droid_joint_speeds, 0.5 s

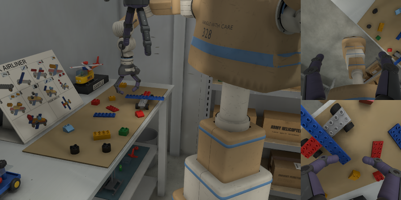R joints 86 80 -113 116 -65 -12 109, 248 -461 870, 0 0 -100, 97 24 0, 50, tips 0 -34 131, 0 32 131. L joints 143 -13 -133 71 -51 65 -92, 408 45 1195, 0 0 -100, 0 -100 0, 126, tips 0 75 146, 0 -74 147. Torso joints 567. Base. Camera 684 723 1326, -40 -84 -36, -91 42 0

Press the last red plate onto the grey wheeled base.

[-0.10, -0.52, 0.04, -0.61, 0.11, 0.19, -0.16, 0.63, 0.000, 0.004, -0.002, 0.000, -0.003, 0.000, 0.01, 0.00, 0.01, 0.01, 0.00, 0.00, 0.01, 0.00, 0.000, 0.000, 0.000, 0.000, 0.000, 0.000, 0.000, 0.000, 0.000, -0.002]
